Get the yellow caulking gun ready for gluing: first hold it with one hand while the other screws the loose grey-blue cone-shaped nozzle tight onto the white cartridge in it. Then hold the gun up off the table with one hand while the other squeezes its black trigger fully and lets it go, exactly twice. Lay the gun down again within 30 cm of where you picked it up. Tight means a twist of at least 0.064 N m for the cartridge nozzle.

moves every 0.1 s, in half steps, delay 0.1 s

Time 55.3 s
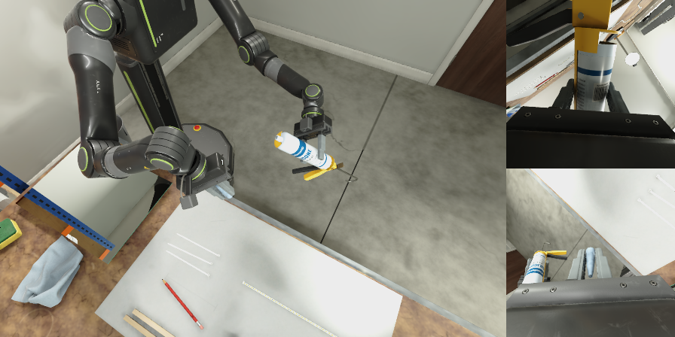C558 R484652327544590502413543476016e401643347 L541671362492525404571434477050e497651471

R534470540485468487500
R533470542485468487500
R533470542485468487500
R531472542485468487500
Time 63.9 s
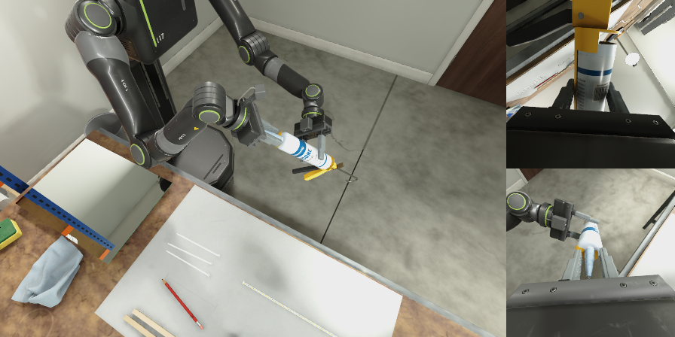C558 R514641361569571514522498402029e426654363 L541671362492525404571433477050e497651471

R498498504452452491500
R498498504431430486500
R498498504425424485500
R498498504423422485500
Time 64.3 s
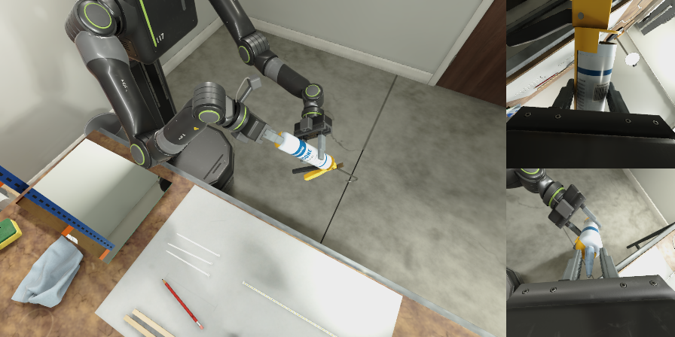C558 R514641361569571514554461426029e426654363 L541671362492525404571433477050e497651471

R500496504423422485500
R500496504425424485500
R498496502425424485500
R498498502425422487500
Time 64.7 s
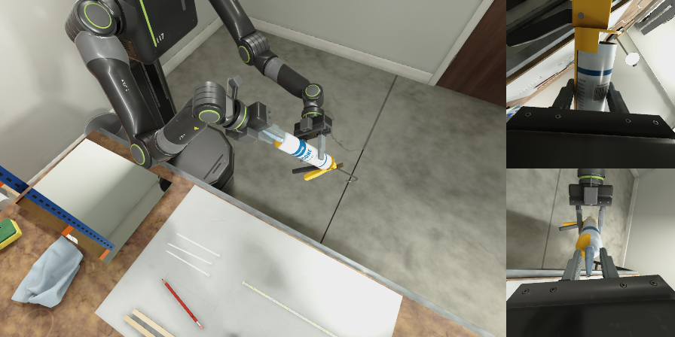C558 R514641361570571513570429508029e426654363 L541671362492525404571433477050e497651471

R498498504423422487500
R498496504423424485500
R498498504425424485500
R498498504425422485500
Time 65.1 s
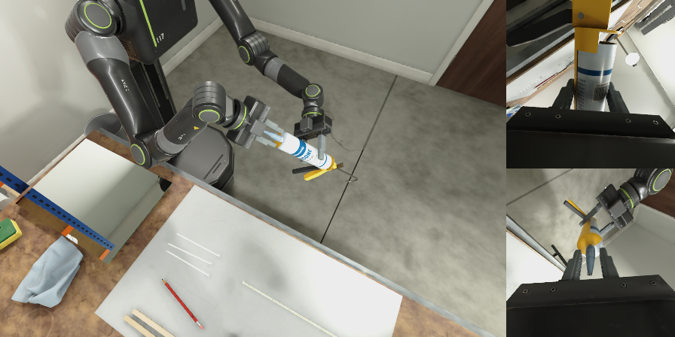C558 R514641361569571513536450579029e426654364 L541671362492525404571433477050e497651471

R498498504425422485500
R498496504423424485500
R500496504423424485500
R500498504423422485500
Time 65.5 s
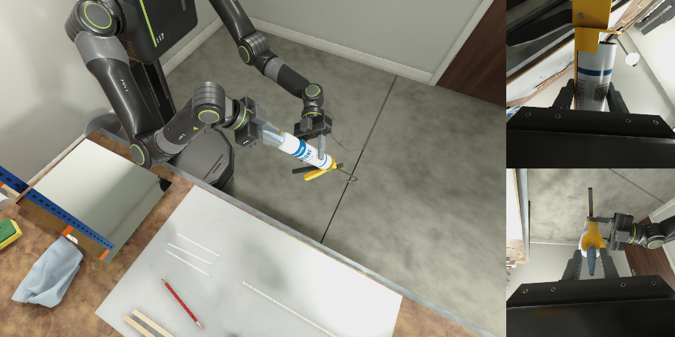C558 R514641361570571513486496599029e426654364 L541671362492525404571433477050e497651471

R498498502425424485500
R498496502425424485500
R498496504423424485500
R498496504423424485500
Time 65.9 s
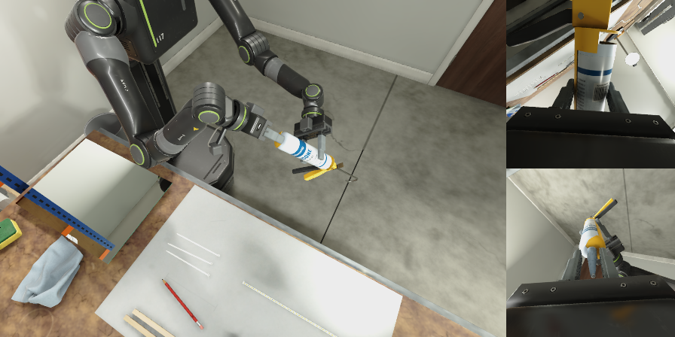C558 R514641360570570513438549561029e425654363 L541671362492525404571433477050e497651471

R498498504423422485500
R500498504425422485500
R498498504425424485500
R498496504423424485500
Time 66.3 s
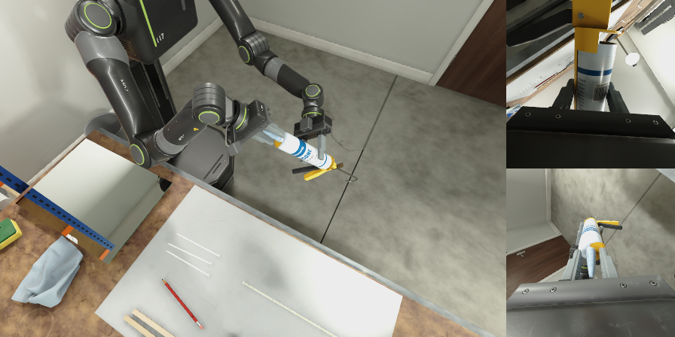C558 R514641361570570514431571484029e425654363 L541671362492525404571433477050e497651471

R498496504423424485500
R500496504423422485483
R498498504423422485500
R498498504443440488500
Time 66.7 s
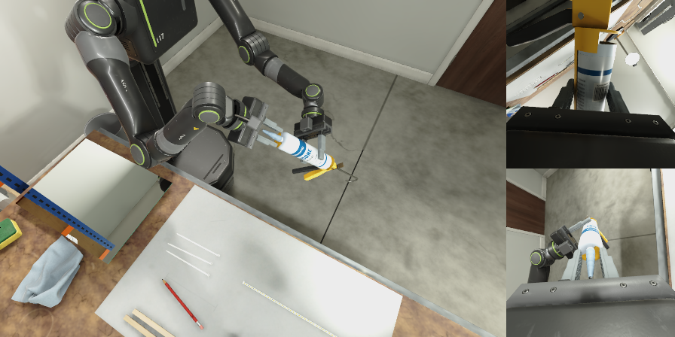C558 R514641361570570514476540412029e426654363 L541671362492525404571433477050e497651471

R498498504472472494500
hold
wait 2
R498496502500500500495
hold
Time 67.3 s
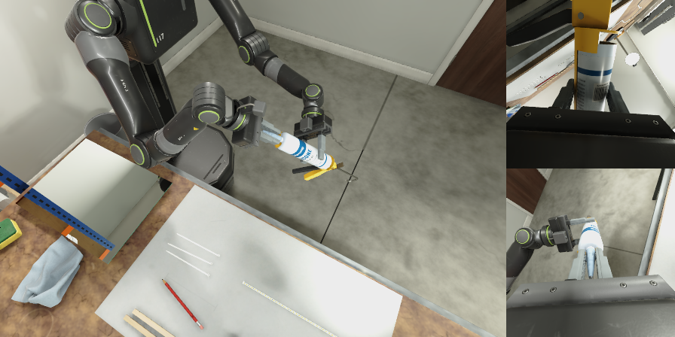C558 R514641361570570514489530405016e425654363 L541671362492525404571433477050e497651471

hold
hold
hold
R498498504532532506500
R498498504563566514500
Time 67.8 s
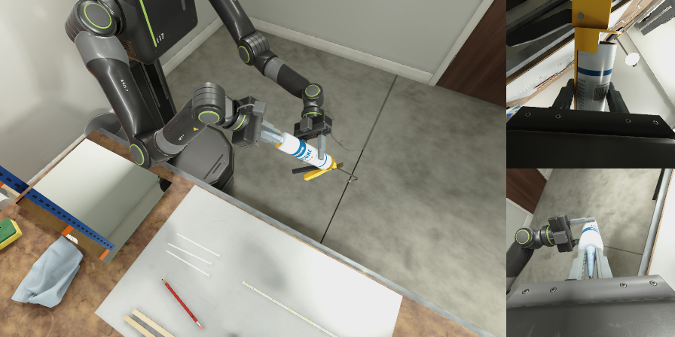C558 R514641361570570514479539410016e425654363 L541671362492525404571434477050e497651471

R500498504575576517500
R500496504575576515500
R498496504575578515500
R498498504575578515500
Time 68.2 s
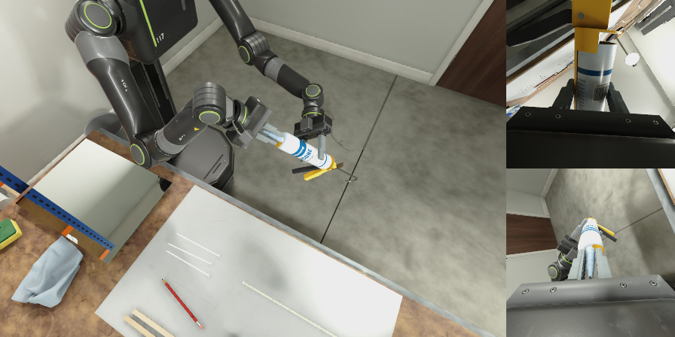C558 R514641361569571514439568460016e426654363 L541671362492525404571434477050e497651471

R498498504575576515500
R500496504575576515500
R500496504577576515500
R500496504577578515500
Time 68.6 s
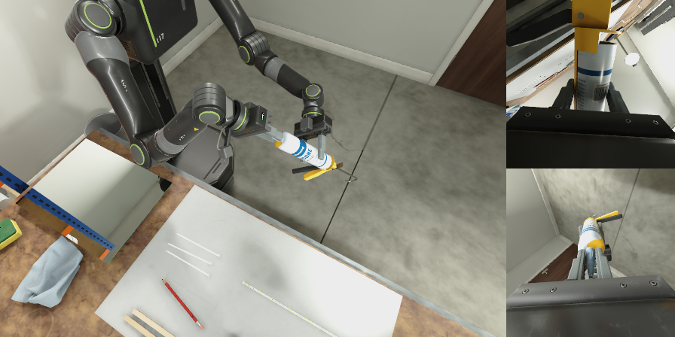C558 R514641361569571514433556549016e426654363 L541671362492525403572434477050e497651471

R498498504575578515500
R498496504575576515500
R500496504575576515500
R500496504575576515500
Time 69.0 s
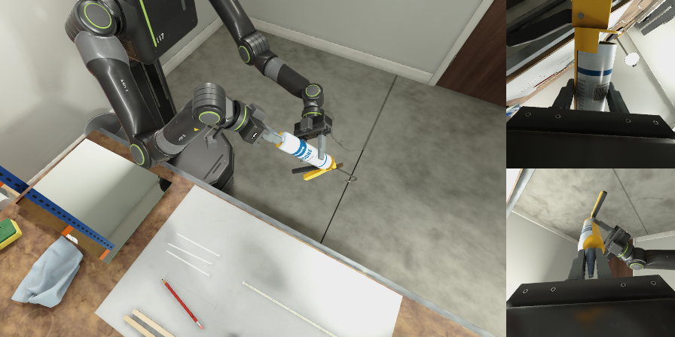C558 R514641361569571514475505597016e426654363 L541671362492525403572434477050e497651471

R500496504577578515500
R500496504577578515500
R500496504575576515500
R500496502575576515500
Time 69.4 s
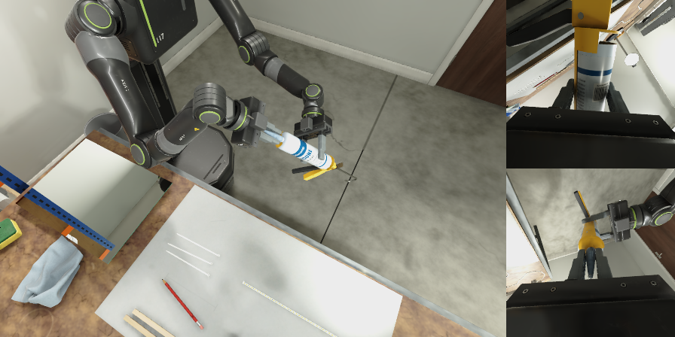C558 R514641361569571514533451581016e426654364 L542671362492525404572434477050e497651471

R498496502575578513500
R498496504575578513500
R498498504577578515500
R500496504577576515500
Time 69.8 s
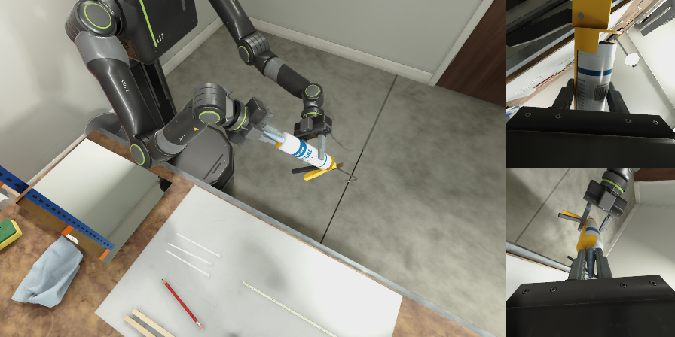C558 R514641361570570514567429522016e426655364 L541671362492525404572434477050e497651471

R500496502575576515500
R500496502575578515500
R498498504575578515500
R498498504575578515500
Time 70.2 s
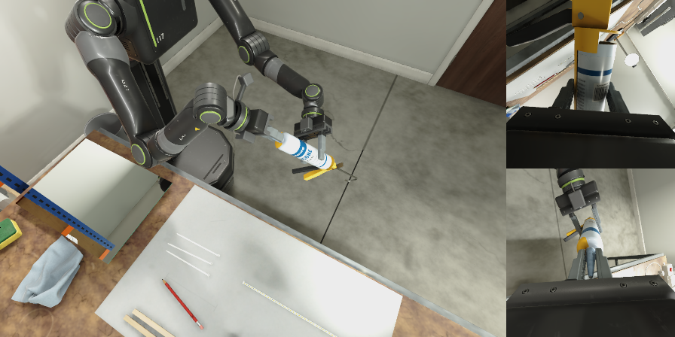C558 R514641361569571514560453435016e426654364 L541671362492525404571434477050e497651471

R498498504575578515500
R498498502571572513500
R498498502544544509500
R498496504514516503500
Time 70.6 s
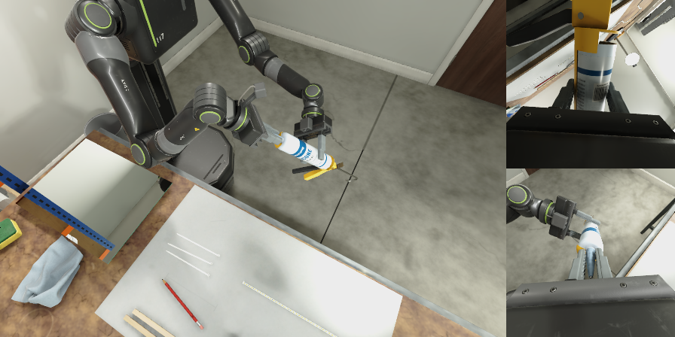C558 R514641361570570514524496403016e426655364 L542671362492526404571434477050e497651471

R498496504
hold
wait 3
R498496504500500500513
hold
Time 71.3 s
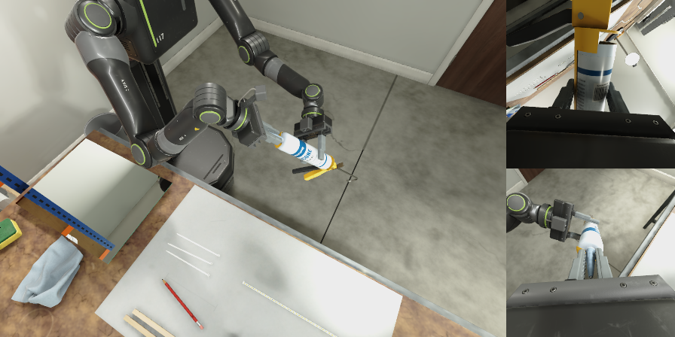C558 R514641361570570514521498402016e426655364 L541671362492525404571434477050e497651471

hold
hold
hold
hold
R498498504488488497500
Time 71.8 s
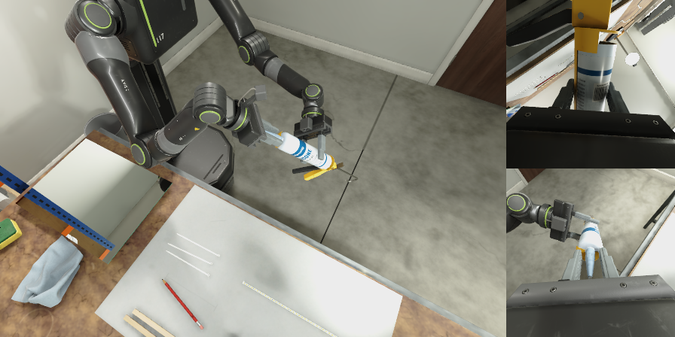C558 R514641361570570514521499402029e426655364 L541671362492525404571433477050e497651471

R498498504458460491500
R500498502435434488500
R500496504427426485500
R498496504425424485500
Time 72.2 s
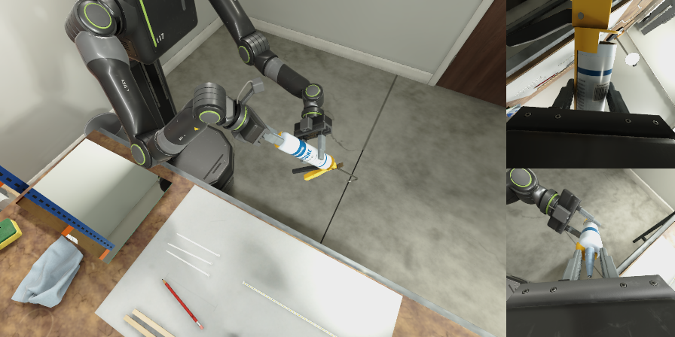C558 R514641361570571514551465422029e426655364 L541671362492525404571433477050e497651471

R498498504425424485500
R498498504425426485500
R498498504425426485500
R498496504425424485500
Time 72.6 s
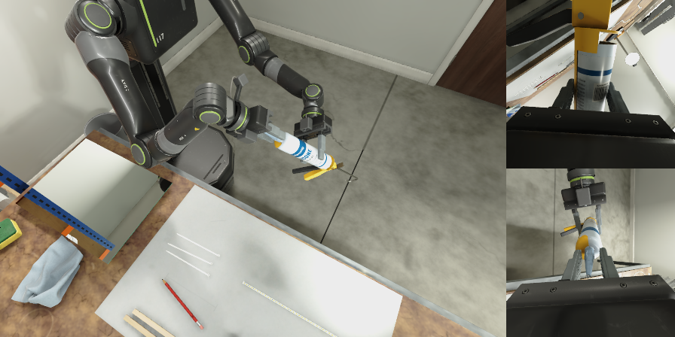C558 R514641361570570513571433480029e426655364 L541671362492525404571433477050e497651471

R500496504425424485500
R500496502427426487500
R498498504425426487500
R498498504425424485500
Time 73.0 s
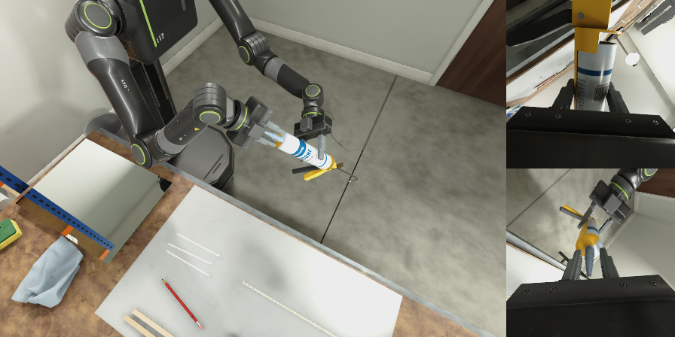C558 R514641361570570514553437557029e426655364 L541671362492525404571433477050e497651471

R498498504425424485500
R498496502425424485500
R498496504425424485500
R498498504425426485500
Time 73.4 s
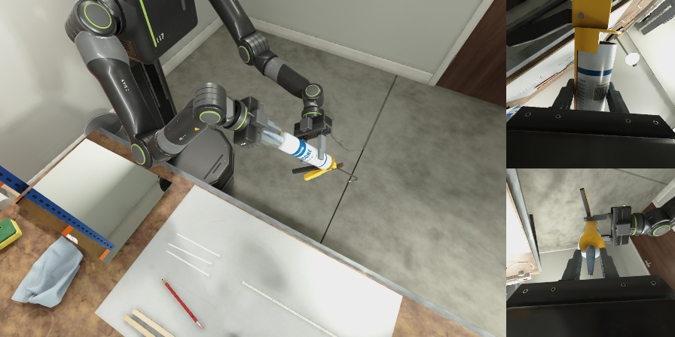C558 R514641361570570514500480598029e426655364 L541671362492525404571433477050e497651471

R498498504425426485500
R498498504425424485500
R498496504425424485500
R500496504427426485500
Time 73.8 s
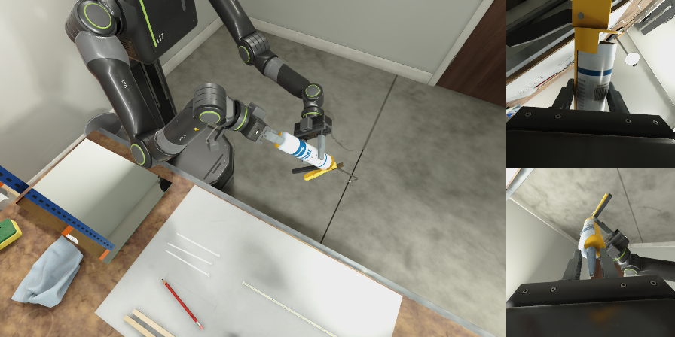C558 R514641361570570514448537577029e426655364 L541671362492525404571433477050e497651471

R500496504425426485500
R498498504425424485500
R498498504425424485500
R498498502425426485500
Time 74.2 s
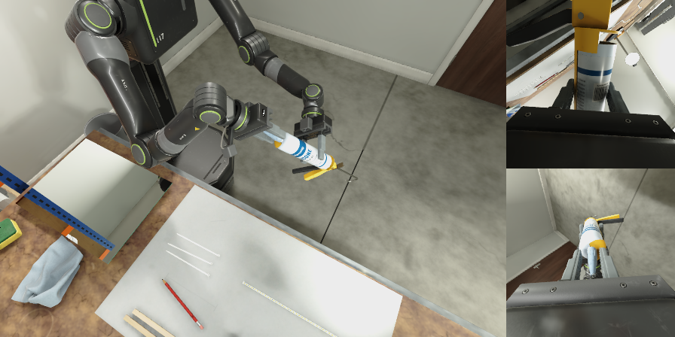C558 R514641361570570514429570498029e426655364 L541671362492525404571433477050e497651471

R498498502425426485500
R498496504425424485483
R498496504425424485500
R498496504437438488500
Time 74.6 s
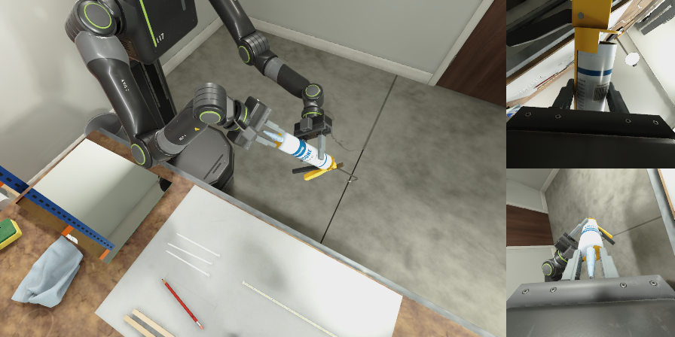C558 R514641361570571514460554426029e426655364 L541671362492525404571433477050e497651471

R498498504466466494500
hold
hold
R498498504500502500495
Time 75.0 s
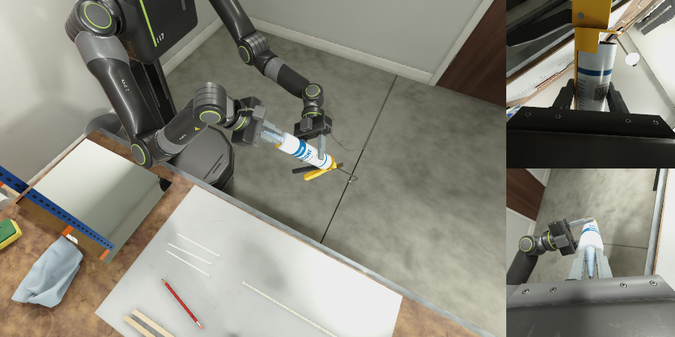C558 R514641361569571514480537409016e426655364 L541671362492525404571433477050e497651471

hold
R500498504500500500500
hold
hold
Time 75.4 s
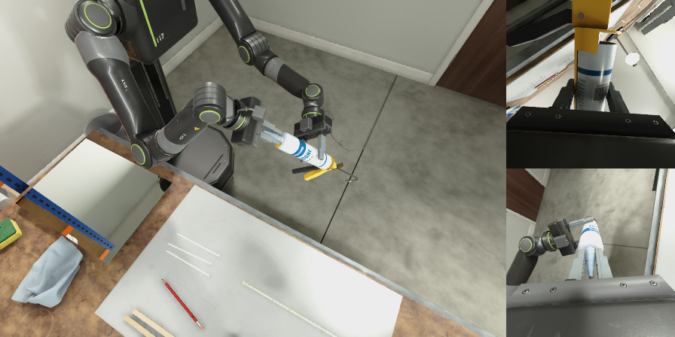C558 R514641361569571514480537410016e426655364 L541671362492525404571433477050e497651471

hold
R498498504532532506500
R498498504563564512500
R500498504573574515500
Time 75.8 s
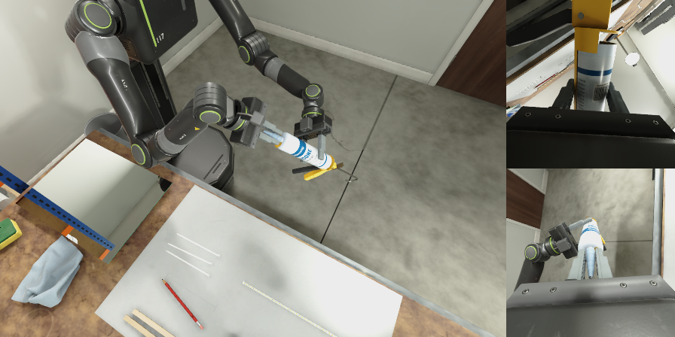C558 R514641361569571514458555428016e426655364 L541671362492525404571433477050e497651471

R500498504573576515500
R500498504573576515500
R500498504573576515500
R500498504573576515500
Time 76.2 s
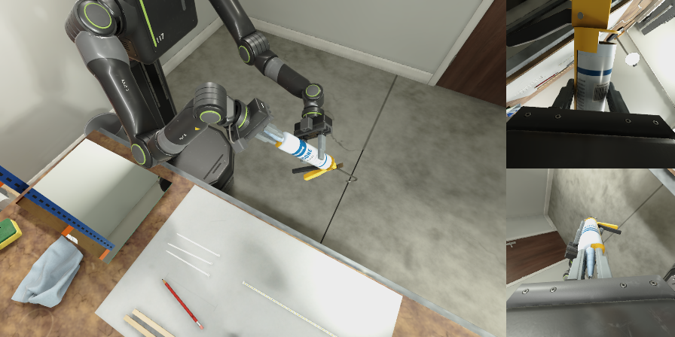C558 R514641361569571514429570500016e426655364 L542671362492525404571434477050e497651471

R500498504573576515500
R498498504573576515500
R498498504575576515500
R500498502575576515500
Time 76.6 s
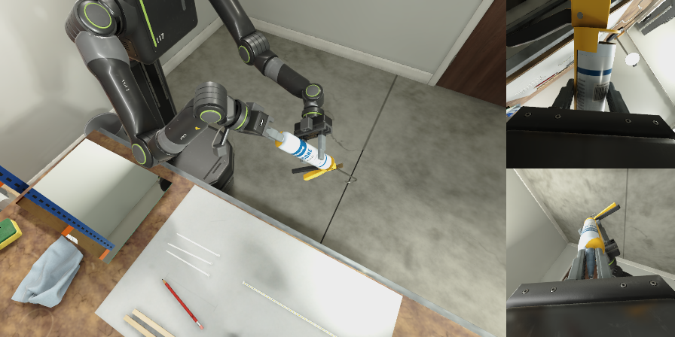C558 R514641361569571514444541572016e426655364 L541671362492525404571434477050e497651471

R500498502573576515500
R500498504573576515500
R500498504573576515500
R500498504575576515500
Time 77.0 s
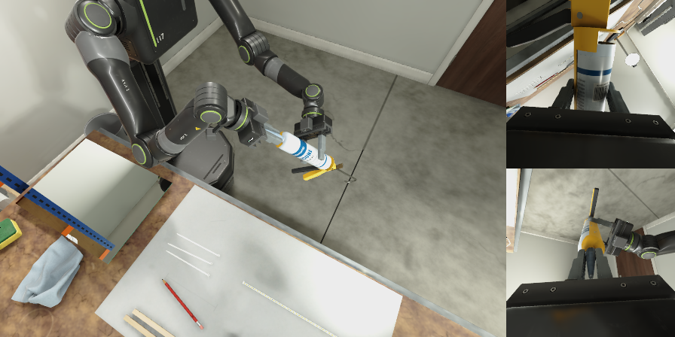C558 R514642361569571514494487599017e427655364 L542671362492526404572434477050e497651471

R500498504575578515500
R500498502575576515500
R498498504573576513500
R498498504573576513500
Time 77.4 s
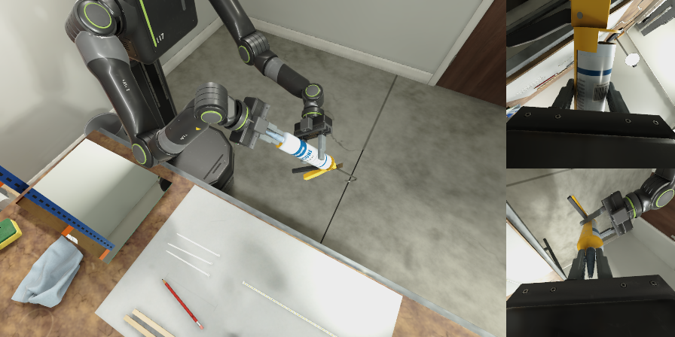C558 R515642361569571514543444571016e427654364 L542671362492526404571434477050e497651471

R500498504575576515500
R500496502575576515500
R500496502573576515500
R500498504573576515500
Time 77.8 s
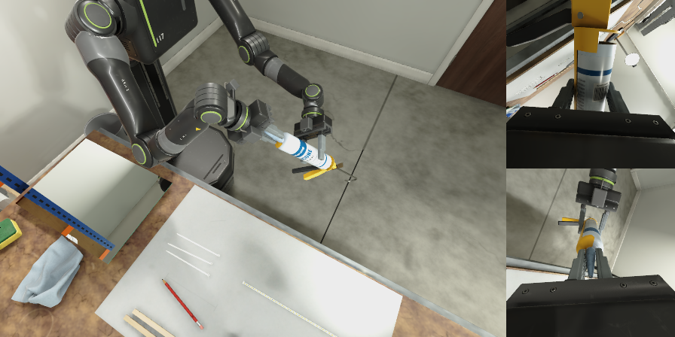C558 R515642361569571514572430499016e426655364 L541671362492525404571434477050e497651471

R498498504573576515500
R498498504573576513500
R500498504573576513500
R500498502575576515500
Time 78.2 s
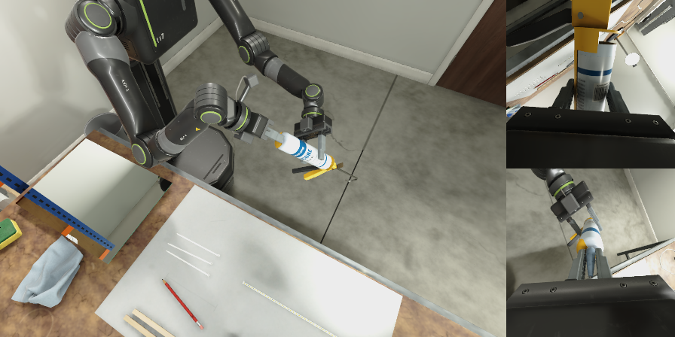C558 R515642361570570514550466421016e426655364 L541671362492525404571434477050e497651471

R500496504569570514500
R498496504542544509500
R498498504514516503500
hold
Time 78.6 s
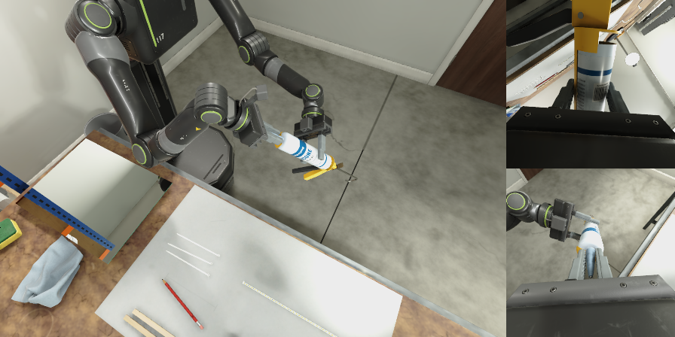C558 R515642361569571514521498402016e427655364 L541671362492525404571434477050e497651471

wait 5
R500496504500500500513
hold
hold
hold
R498498504
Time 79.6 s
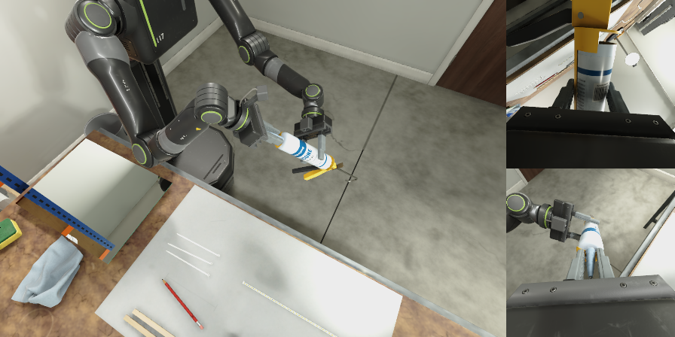C558 R515642361569571514521499402029e427655364 L541671362492525404571433477050e497651471

hold
R498498502496496498500
R498496502470470494500
R498496504441442488500
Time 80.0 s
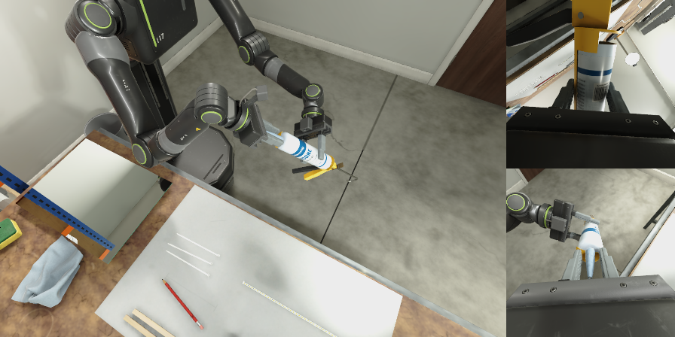C558 R515642361570570514525494403029e426655364 L541671362492525404571433477050e497651471

R498496504427426485500
R498498504425422485500
R498498504425422485500
R498498504425424485500
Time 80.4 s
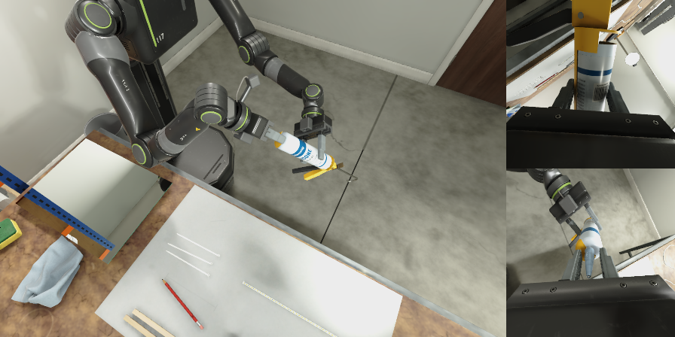C558 R515642361569571514565446447029e426655364 L541671362492525404571433477050e497651471

R498498504425424485500
R500496504423422485500
R500496504423422485500
R498498504425422485500
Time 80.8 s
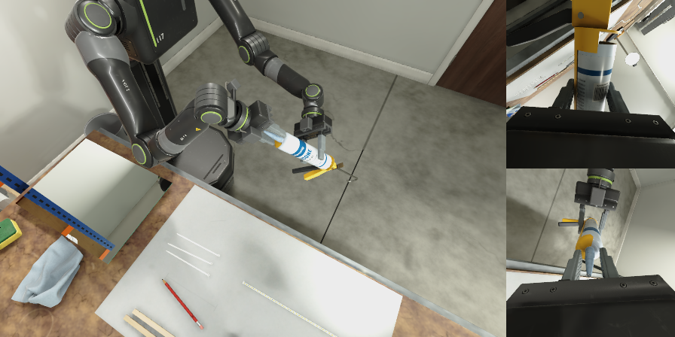C558 R515642361569571514569429515029e427655364 L541671362492525404571433477050e497651471

R498498504425422485500
R498498502425422485500
R498496504425424483500
R498496504425424483500
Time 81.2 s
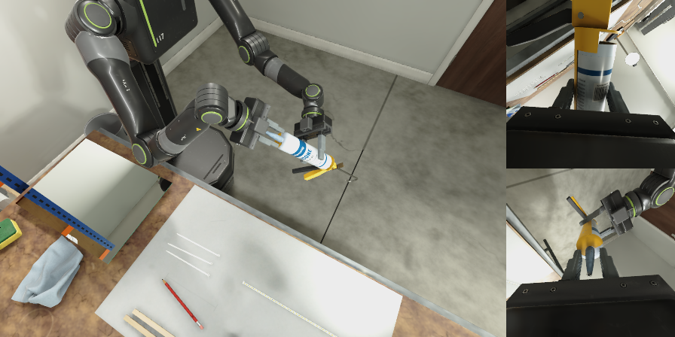C558 R515642361569571515524459588029e426655364 L541671362492525404571433477050e497651471

R498498504423422485500
R498498504423422485500
R498498504423424485500
R498496502423424485500
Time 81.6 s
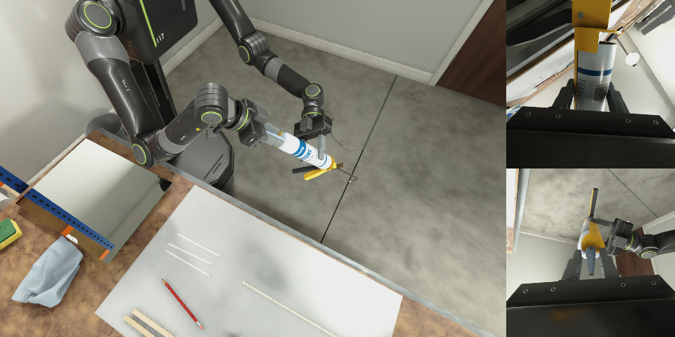C558 R515642361569571514472507596029e427655364 L541671362492525404571433477050e497651471

R498496504425422485500
R500498504425422485500
R500498504425424485500
R498496504425424483500
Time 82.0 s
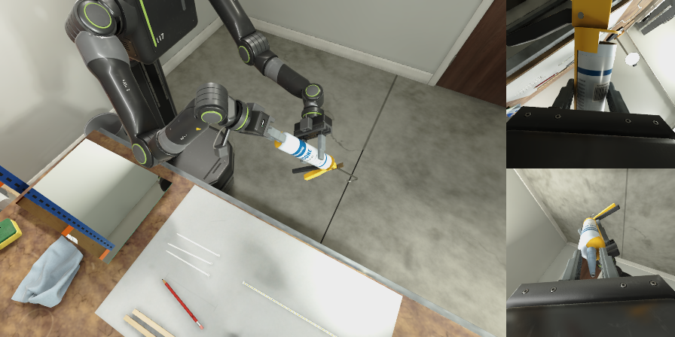C558 R515642361569571514432557546029e427655364 L541671362492525404571433477050e497651471

R498496504423422483500
R498498502423422485500
R498498504423424485500
R498498504425424485483
